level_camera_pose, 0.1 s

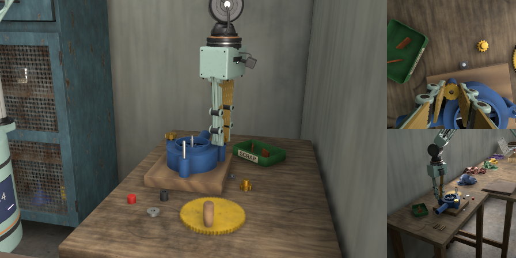R 78 301 912, 0 100 0, -51 0 -86, 28. Base. Camera 407, 0 30 95, 100 -1 0
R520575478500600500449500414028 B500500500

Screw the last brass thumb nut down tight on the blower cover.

R520575478500600500422500438000
